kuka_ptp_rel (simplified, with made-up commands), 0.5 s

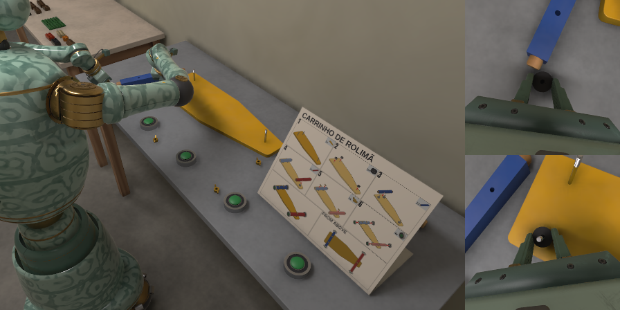R joints 82 22 -80 76 -148 79 20, 668 -102 832, 44 11 -89, 24 -97 0, 34. L joints 76 39 -81 105 -151 79 20, 562 124 818, 41 -21 -89, -45 -90 1, 35. Torso joints 251. Base. Camera -435 -895 1648, 67 31 -67, 42 -91 1

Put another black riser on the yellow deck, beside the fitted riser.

R: GRIP(0.0)
L: PTP_REL {A1 6.86, A2 1.13, A3 2.00, A4 3.58, A5 4.33, A6 7.09, A7 -2.41}
L: GRIP(25.4)
